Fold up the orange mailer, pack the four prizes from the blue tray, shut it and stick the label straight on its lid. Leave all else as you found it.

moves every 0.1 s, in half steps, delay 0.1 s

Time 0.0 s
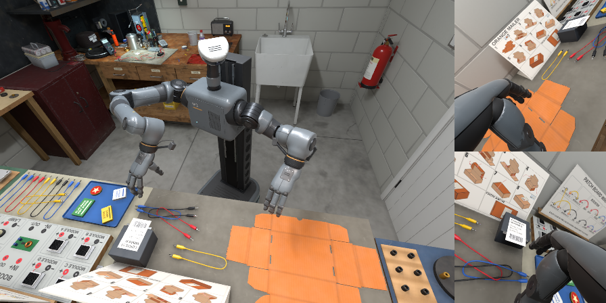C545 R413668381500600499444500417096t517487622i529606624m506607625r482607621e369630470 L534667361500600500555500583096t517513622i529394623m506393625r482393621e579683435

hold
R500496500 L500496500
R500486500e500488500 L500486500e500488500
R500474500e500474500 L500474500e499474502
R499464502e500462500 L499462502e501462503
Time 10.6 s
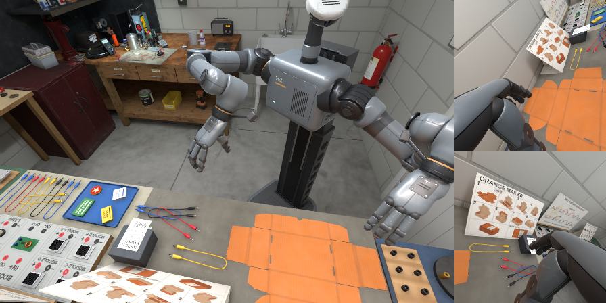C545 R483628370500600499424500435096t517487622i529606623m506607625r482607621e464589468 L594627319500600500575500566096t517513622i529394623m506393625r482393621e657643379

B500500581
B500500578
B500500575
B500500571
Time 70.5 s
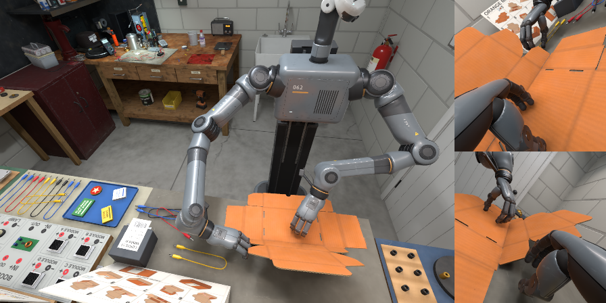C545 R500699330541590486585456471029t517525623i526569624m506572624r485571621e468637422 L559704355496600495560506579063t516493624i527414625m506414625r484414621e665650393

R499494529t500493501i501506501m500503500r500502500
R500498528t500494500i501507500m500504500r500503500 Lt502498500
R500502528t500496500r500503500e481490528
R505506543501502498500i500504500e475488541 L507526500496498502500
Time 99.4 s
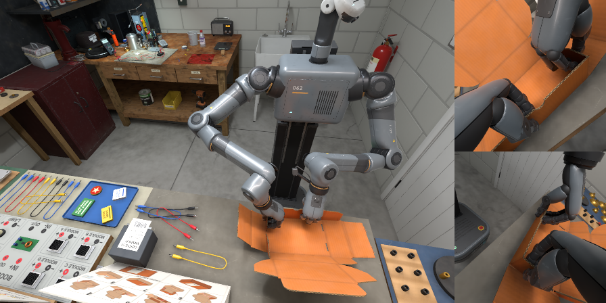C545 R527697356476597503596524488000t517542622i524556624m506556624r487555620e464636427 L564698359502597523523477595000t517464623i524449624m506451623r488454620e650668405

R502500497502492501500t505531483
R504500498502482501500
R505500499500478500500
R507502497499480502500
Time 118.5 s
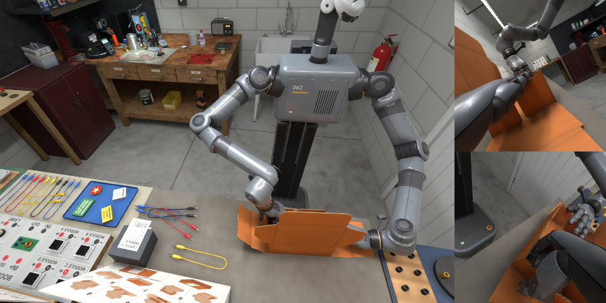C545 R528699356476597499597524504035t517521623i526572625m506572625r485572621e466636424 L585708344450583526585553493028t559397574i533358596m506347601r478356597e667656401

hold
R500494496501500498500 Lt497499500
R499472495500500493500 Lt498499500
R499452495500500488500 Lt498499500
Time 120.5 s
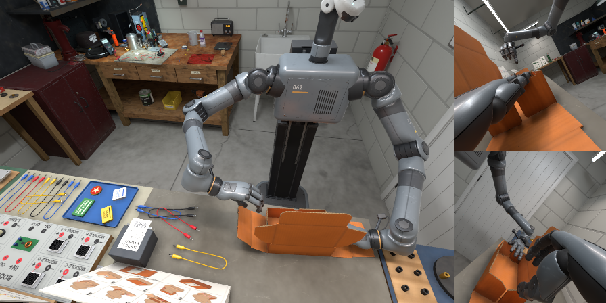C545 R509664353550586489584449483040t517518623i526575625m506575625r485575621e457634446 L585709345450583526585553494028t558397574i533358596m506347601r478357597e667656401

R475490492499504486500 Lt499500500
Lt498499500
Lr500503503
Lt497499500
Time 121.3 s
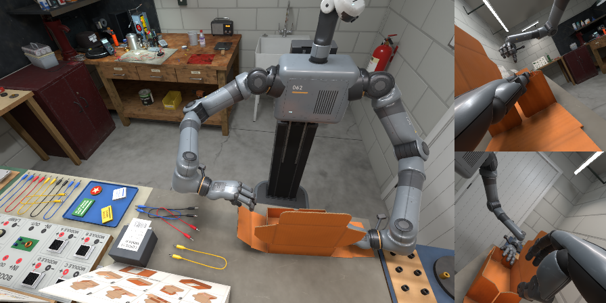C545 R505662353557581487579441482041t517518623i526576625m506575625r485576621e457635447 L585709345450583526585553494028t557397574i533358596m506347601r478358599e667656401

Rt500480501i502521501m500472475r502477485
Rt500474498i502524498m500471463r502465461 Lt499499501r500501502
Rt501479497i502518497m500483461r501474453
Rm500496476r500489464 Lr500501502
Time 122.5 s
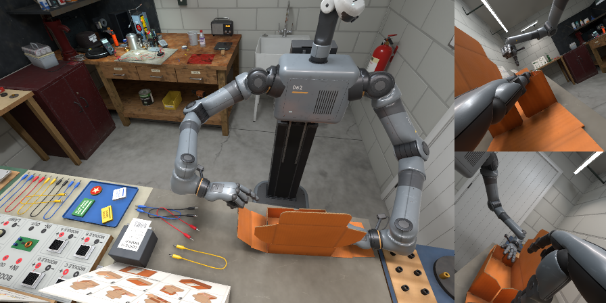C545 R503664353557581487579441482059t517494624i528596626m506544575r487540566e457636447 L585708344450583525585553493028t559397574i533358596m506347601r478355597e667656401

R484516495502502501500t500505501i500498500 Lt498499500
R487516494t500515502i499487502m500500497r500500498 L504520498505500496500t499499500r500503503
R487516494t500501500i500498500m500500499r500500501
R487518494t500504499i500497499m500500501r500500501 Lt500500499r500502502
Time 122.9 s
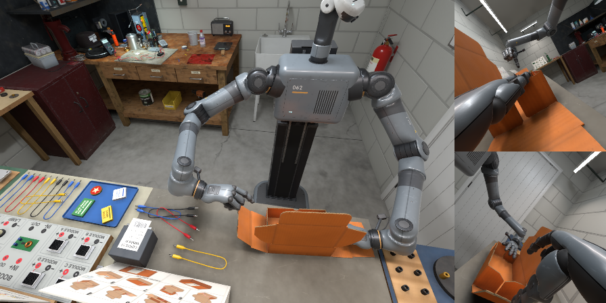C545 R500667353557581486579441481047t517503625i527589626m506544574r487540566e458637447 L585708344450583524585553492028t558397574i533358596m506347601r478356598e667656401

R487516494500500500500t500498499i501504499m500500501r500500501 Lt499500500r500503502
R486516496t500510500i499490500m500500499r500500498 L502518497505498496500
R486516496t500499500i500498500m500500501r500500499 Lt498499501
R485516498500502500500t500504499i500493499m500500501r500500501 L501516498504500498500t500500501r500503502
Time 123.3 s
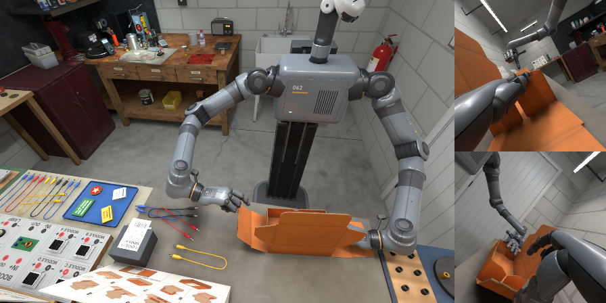C545 R497670353557581486579441481042t517506624i527586626m506544574r487540566e458638446 L585709344451583524585552493028t557396574i533358596m506347601r478358598e667656401

R485516498t500506499m500500501r500500501 L501516498t499500500
R486516496i499492499 L501516498502500497500t501500500
R486516496t500510500 Lr500500501
R486516496t500509500i499490500 L501514498502500497500t502501500r500499500
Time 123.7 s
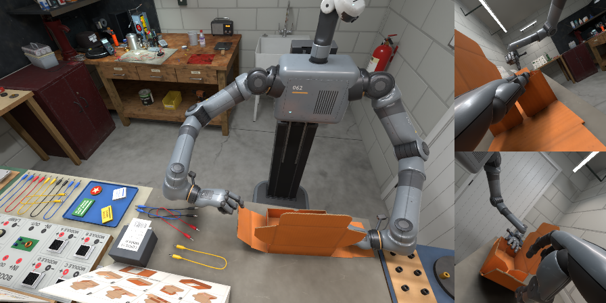C545 R493673353557581486579441481033t517512624i527580624m506544575r487540567e459639446 L585709344451584524585552492027t556396574i533358596m506347601r479360599e667657401

R486516496t500508500i500495501 L501514498501500498500
R486516496t500508500i499492501 Lr500501502
R488516497502502501500t500503500i500496500 L501514498
R493524496500500500500t500503500i500494500 Lt500500501
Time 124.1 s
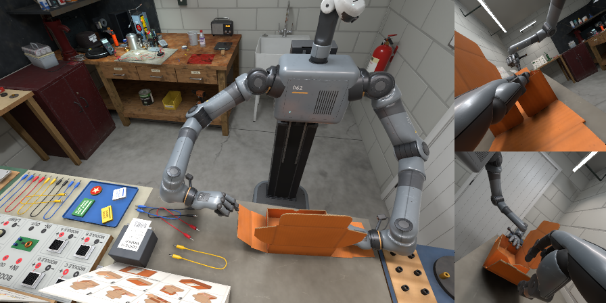C545 R490676352557581486578441481019t517522624i526571625m506544575r487540567e459640445 L585709343450584523585553492028t557396574i533358596m506347601r478357598e667657401

R502536492499496497500i500496499e510510480 Lr500501501
R507544488499494497500t500509498i499489497m500500498r500500499 L501516498502500497500t500501501r500500501
R511546486501494498500t500502500i500499500m500500499r500500501 L504516498t501501500
R513546487501494498500t500506499i499495499r500500499 Lr500499500
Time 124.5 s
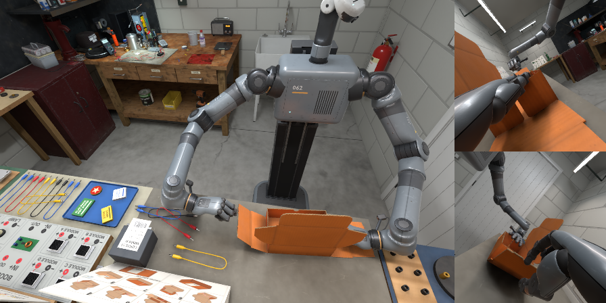C545 R491684351559580487578440483010t517527623i525563623m506544574r487540566e461642442 L585709343451584523585552491028t557396574i533358596m506347601r478356598e667657401

R510544487499494497500t500498501i501505502r500500499 L503516499t501500500r500499499
R506532490m500500501r500501500 L503516499504498498500t503501500
R503514495500498500500r500500501 Lt502501500r500501502
L500516500t501501500
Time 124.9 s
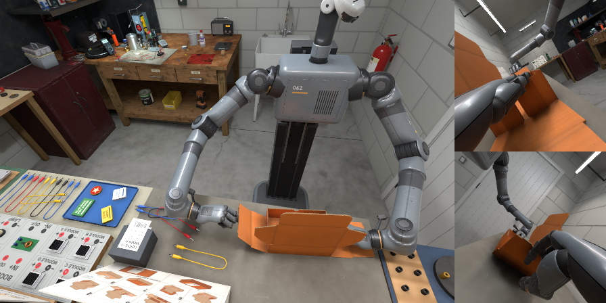C545 R493691350561579489577438486011t517527624i525566625m506544574r487540566e466646436 L585709343450584522585552491028t557397574i533358596m506347601r478354595e668657401

L500516500t499500500
Lt501500500r500501500
R498502496
R502504497i500499500 Lr500502502
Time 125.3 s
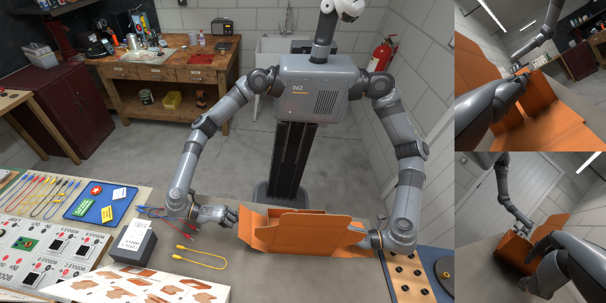C545 R493691350560579489578438486013t517526624i525567625m506544575r487540567e466646436 L585709343450584522585552492028t557396574i533358596m506347601r478355596e667657401

R519510495 Lt500500501
R533518496502498501500t500501500i500498500 Lt500501501
R538522495 L503512499r500502503
R539520493499498497500t500499500i500502500 Lt501501500
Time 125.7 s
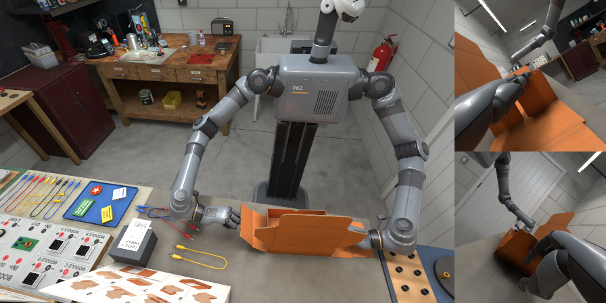C545 R497694349560579490578439487012t517526624i525566625m506544575r487540567e467647436 L585709343450584522585552492028t557397574i533358596m506347601r478355596e667657401

R543510495496498484500 Lt499500500
R542502497497500475500t500498500 Lt503501500r500502502
R535496496499500478500t500497500i500503500e514514497
R529490494498500487500e505506499 Lt502501500
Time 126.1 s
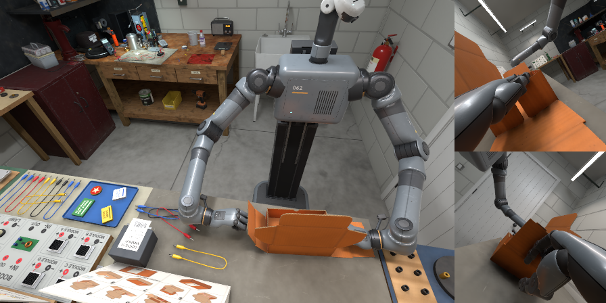C545 R507695349570571489570430488014t517525624i525568625m506544575r487540567e471651435 L585709343450584522585552492028t557397574i533358596m506347601r478356598e668657401

R529488494498500492500t500495500i501506500e505506503
R528490496498500492500t500498500i500504500e505508503 Lt499500500
R524492496t500495500i501508500 Lt501500500
R521492496t500498500i501505500 Lt500499500
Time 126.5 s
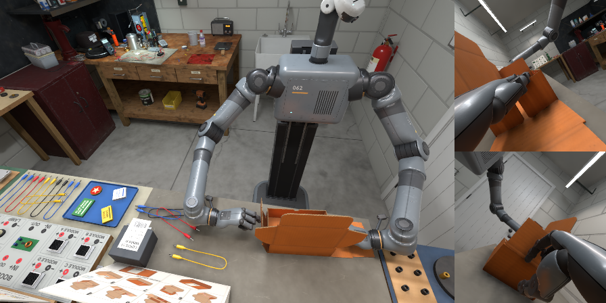C545 R513693348574566488565425490020t517521624i526571625m506544575r487540567e472653435 L585709343450584522585552492028t557397574i533358596m506347601r478357598e668657401

R521492496501500498500t500495500i501509499 Lt499500500r500500501
R521494496t500498500i501505499 Lt496499500
R521494496t500495500i501509500 Lr500501501
R524492496501500503500i501507500 Lt496499500r501503503
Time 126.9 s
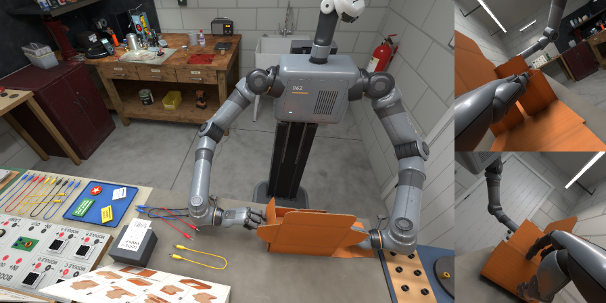C545 R517691348575566488565424490027t517517624i526577624m506544575r487540567e472654436 L585708343450584522585552491027t555396574i533358596m506347601r478355596e668657401

R536488494502500515500t500496500i501508500 Lr501505505
R545488492504500524500t500499500i500506501 Lr500500499
R542492493504500524500 Lr500498496
R534498495502500520500t500503500i500502501 Lt498499501r500496493
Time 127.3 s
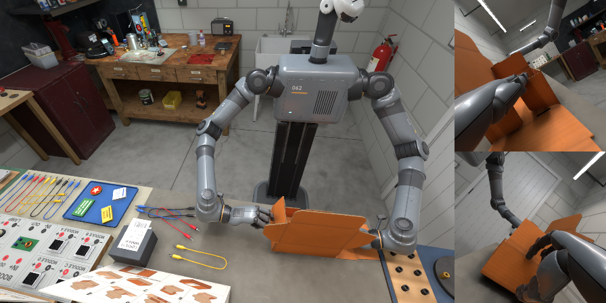C545 R523688347567574489573433488030t517514624i526577624m506544575r487540567e470652437 L585708343450584522585552492027t554396573i533358596m506347601r479360603e668657401

R530500497503500518500t501507499i500498500m500500499r500500499 Lr500496493
R525500497504500521500t500508499i500499500m500500497r500500497e487478494 Lt495499501
R519502495503500525500t500501500i501506502m500500501r500499500e484472492 Lt497500500r500500498
R514506497504500528500t499500500i501508502m500500501r500500501 Lt498500500r500499498
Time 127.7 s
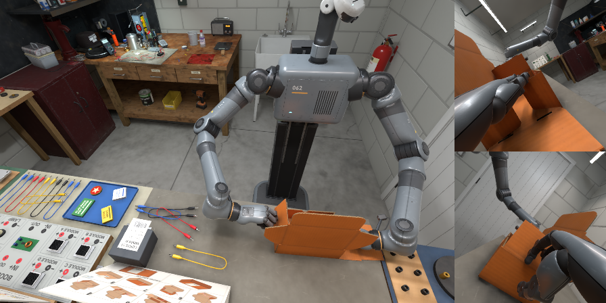C545 R527688347555583491582445487018t517520623i525566623m506544573r487540565e468649436 L585709343450584523585552492027t554396574i533358596m506347601r478356596e667657401

R510512499505500531500i501510503
R510518499506500532500t500503500i500506502 Lr500499499
R510522499506500532500t500504500i500502502
R510524499505500531500t501512498i500495499m500500498r500500498
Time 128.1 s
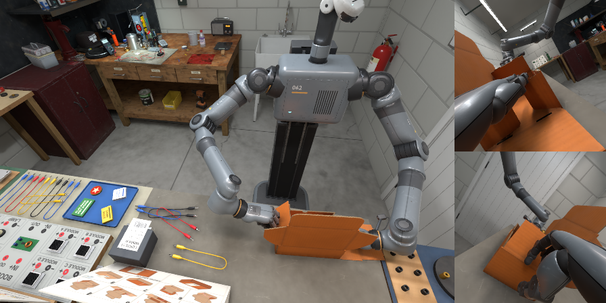C545 R527689347536593494592464485017t517520623i525564623m506544575r487540567e465643434 L585709343451584523585552492027t553396574i533358596m506347601r478356595e667657401

R510524499505500531500t502522495i499487496m500500497r500500497 Lr500500501
R505524499503500530500t502521495i499488496m500500497r500500497
R498528499504502524500t502519494i499486495m500500497r500500497 Lr500500502
R499514497503502518500t501509497i500496499m500500497r500500497
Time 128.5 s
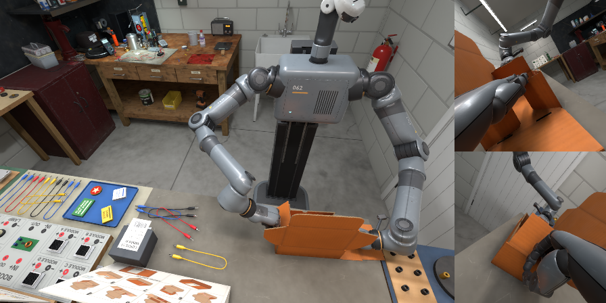C545 R528692347516599497597483485000t518538620i524549619m506544571r487540564e464639430 L585709343451584523585552493027t553395574i533358596m506347601r478356595e667657401

R498514499503500518500t499490503i501515506m500500499r500500499
R500512500502500515500t499489504i501519507m500501504r500500504 Lr500501502
Ri502521506m500502506r500500505 Lr500500501
R505512499t500496501i502519504m500502506 L500512500
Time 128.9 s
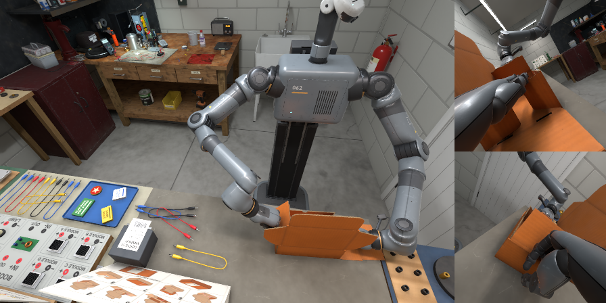C545 R526693347507600498598493483002t517531623i524555623m506544571r487540564e464637429 L585709343451584523585552492027t553396574i533358596m506347601r478356597e667657401

Ri502518503m500501505 Lr500499499
Ri502517503m500500504 L504512500
R515510498502498504500i501517503m500500503 L505512499r500501500
R513510498500498500500t500499500i501517502m500500502 Lr500501500
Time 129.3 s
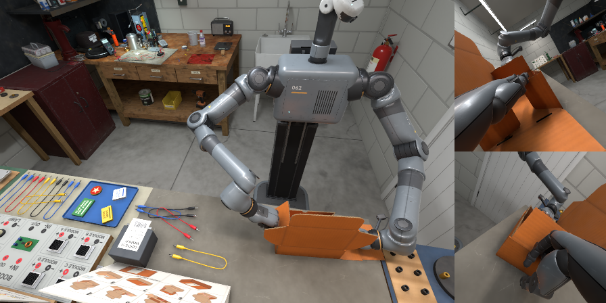C545 R525693347507600498598493483007t517529623i525561625m506544577r487540567e464637429 L585709343451584523585552492027t554396574i533358596m506347601r478355596e667657401

R510506499498500487500i501517502 L504512498498500499500
R505502499497502477500i502518501
R502496497496502472500e500512516 L504514498498500499500r500501501
R498494496495502469500t500499500i501517501m500500498 L503514499497500498500r500500501
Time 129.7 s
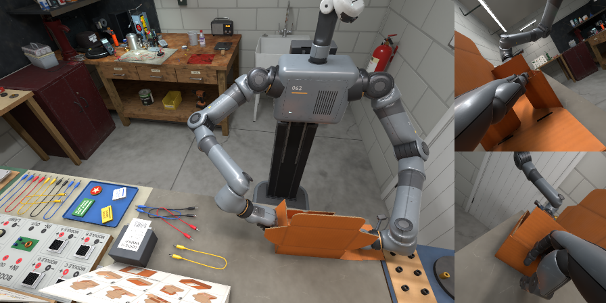C545 R525693347519598496597480484010t517528623i525566625m506544578r487540567e464639431 L585709343451584522585552492027t554396574i533358596m506347601r478356597e668657401

R495494497495502469500m500500497 L501516498497500498500
R490494497497502470500t500498500 L499518497497500498500r500500501
R490492497495502469500i500506500 Lr500500499
R493492496494500471500t500496501i500507500 L500516500497500498500r500501501
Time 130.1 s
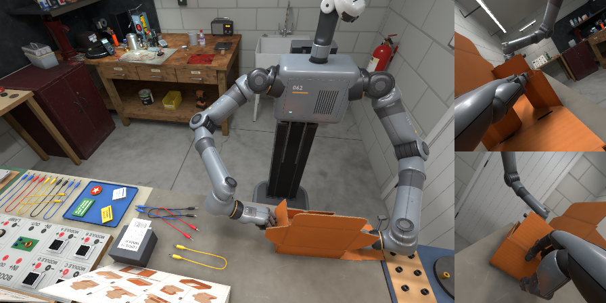C545 R524691347541591493589458484015t517527623i526575626m506544575r487540567e464643435 L585709342450584521585553491027t553395574i533358596m506347601r478356597e667657401

R502494497496500476500i500504499 L502516501497500498500
R507494497498500480500t500495500i500504499 Lr500500499
R509492496499500483500i500502500
R509492496499500483500t500494500i500504500 Lr500499499
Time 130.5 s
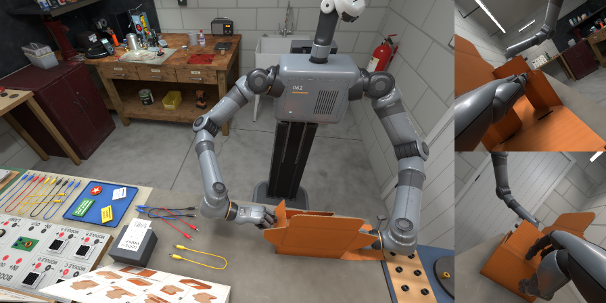C545 R525688347557582490581443486021t516523624i526577625m506544575r487540567e467647437 L585709342450584520585552490027t553395574i533358596m506347601r478357598e667657401

R511492497497500482500 Lr500499499
R511494497496500484500t500495500i500506499
R512494496497500489500
R512494496500500493500t501495500i501506500
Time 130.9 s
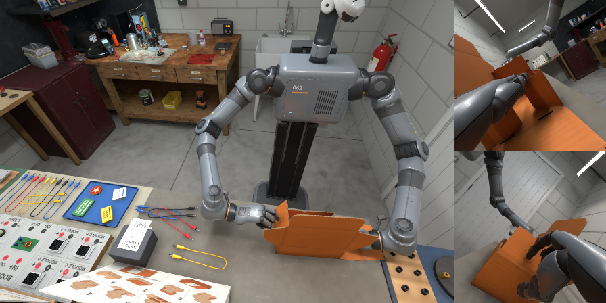C545 R527686346566574488573433488028t516517624i527579624m506544575r487540567e469651437 L585709342450584520585553490027t553395574i533358596m506347601r478356597e667657401

R512494496501500494500 Lr500501501
R514494497500500493500t500495500i500506500e500500500
R514494497499500495500 L503516499r500501502
R514496497t500497500i501505500
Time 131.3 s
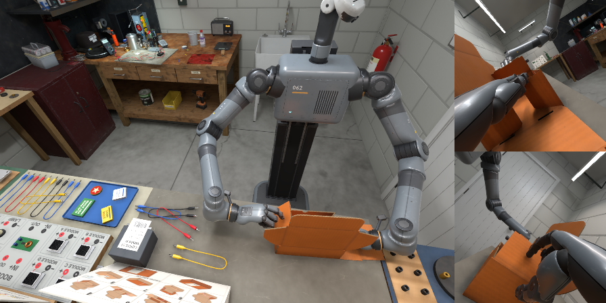C545 R530684346570570488569429488035t517512624i527584625m506544575r487540567e470652437 L585709342450584520585553490027t553395574i533358596m506347601r478357597e667657401

R516500496502500508500i500503500
R519506495505500519500t500498500 L502516501r500499499
R522508495503502525500
R519510495503500525500t500501500i500496501
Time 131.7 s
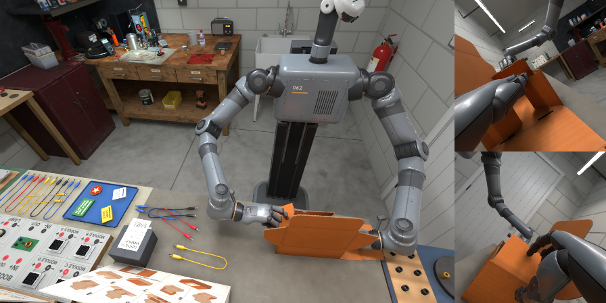C545 R533685346564576489575435487039t517510624i527586624m506544575r487540567e469650436 L585709342450584520585552490027t553395574i533358596m506347601r478356598e667657401

R516512496503500525500t500505500i499493501m500500499 Lr500499498
R512514496505500526500t501514499i499484499m500500497r500500497 Lr500499498
R509516496505500526500t502525496i498473496 Lr500499499
R507516497504500524500t503534491i497465490m500500497r500500497
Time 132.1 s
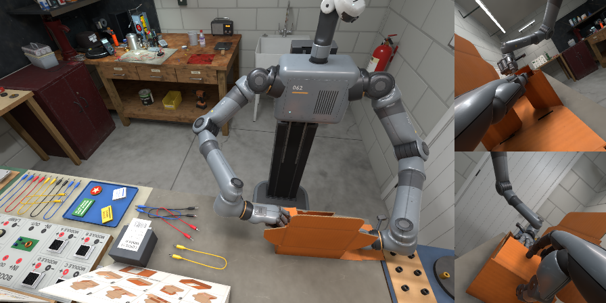C545 R536687345548587492586451485026t517518623i526577625m506544573r487540565e467646434 L585709342450584520585552490026t552395574i533358596m506347601r478355596e667657401

Rt499491501i500506501m500500502r500500502 Lr500501501
R505506499500500504500t499484501i502517502 Lr500501500
Rt499482501i502523503
R504504498t500491500i502515500 Lr500500501
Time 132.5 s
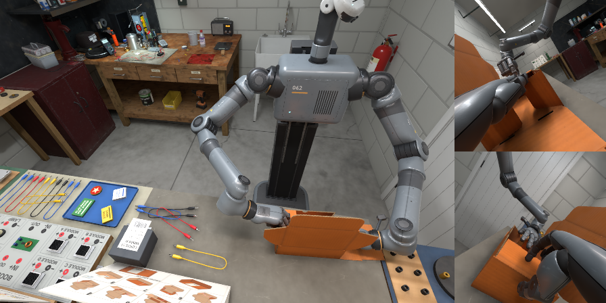C545 R536689345540591492590459484028t517516623i526577625m506544574r487540566e466644432 L585709342450584520585552490026t552395574i533358596m506347601r478356596e667657401

Rt500499500i501508500 Lr500501502
Rt500503500i500503500 Lr500501501
Ri500499500 Lr500499499
R499502497i500497500 Lr500500499
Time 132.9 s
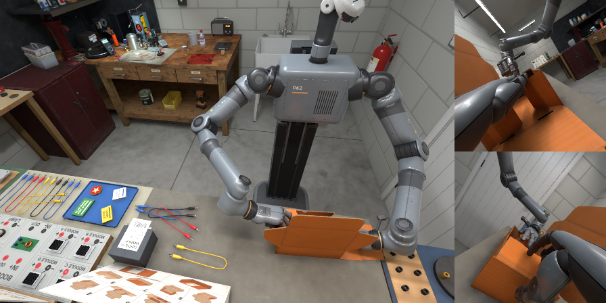C545 R536689345540591492590459484037t517512623i527588625m506544575r487540566e466644432 L585709342450584520585552490026t552395574i533358596m506347601r478356598e667657401

Ri499495500
Ri499494500 Lr500500499
Ri499493500 Lt501501501r500500501
Ri499493500 Lr500501502
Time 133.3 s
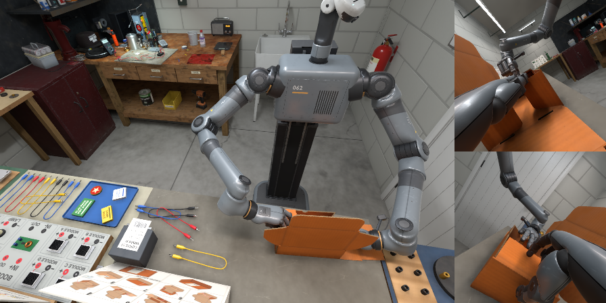C545 R536689345540591492590459484034t517513623i527584625m506544575r487540566e466644432 L585709342450584520585552490026t552395574i533358596m506347601r478356596e667657401

Ri499494500 Lr500501501
Ri499494500 Lt501500500r500499499
Lr500499499
Ri500497500
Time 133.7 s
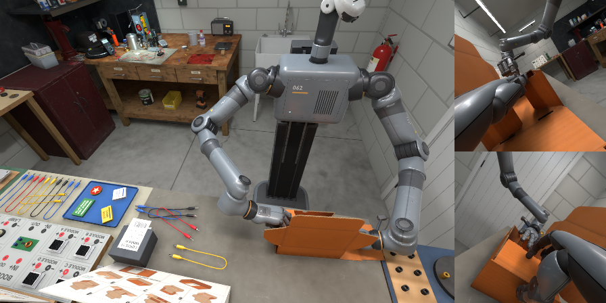C545 R536689345540591492590459484032t517513623i527580625m506544575r487540566e466644432 L585709342450584520585552490026t552395574i533358596m506347601r478355597e667657401

Rt501504500i500495500m500500499
Rt500509499i499491499m500500497r500500497
R501506498502500508500t501516498i499484497 Lr500499499
R504510498504500521500t501522496i498480495m500500497r500500497
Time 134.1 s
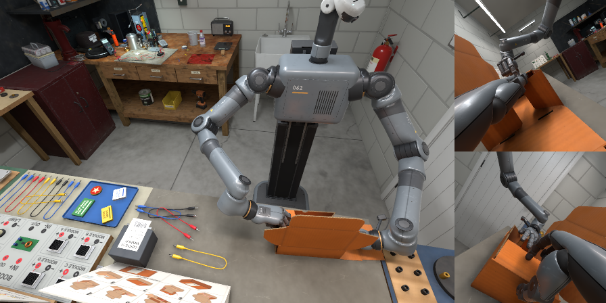C545 R536689345540591493590460484025t517518623i526575625m506544573r487540565e466644432 L585709342450584520585552490026t551395574i533358596m506347601r478356597e667657401

R504512498505500526500t502517497i499483496m500500497r500500497e494470480 Lr500500499
R507510497505500526500t501514497i499487497m500500497r500500497 Lr500501500
R507510497503500523500t501507499i500495500m500500497r500500497
R504510498502500515500t500504500i500499501m500500497r500500497 Lt503501501
